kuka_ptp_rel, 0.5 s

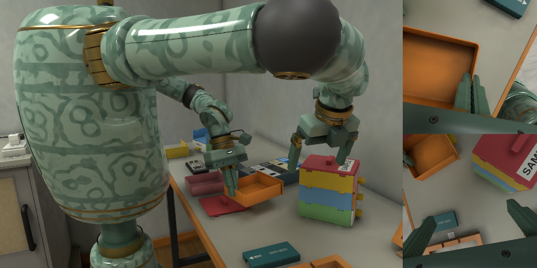R joints 100 62 -110 107 -96 71 -67, 441 -257 200, 3 35 -94, 100 -8 1, 110. L joints 64 10 -95 107 -153 85 -1, 308 -89 84, 8 -32 -94, -97 -23 0, 2. Torso joints 426. Base. Camera 10 -809 454, 28 93 -25, 95 -30 -6

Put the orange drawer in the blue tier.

R: PTP_REL {A1 0.09, A2 0.06, A3 0.02, A4 0.05, A5 0.01, A6 0.09, A7 -0.04}
L: PTP_REL {A1 4.48, A2 10.03, A3 -2.04, A4 10.52, A5 -4.36, A6 2.74, A7 20.30}
L: GRIP(0.0)
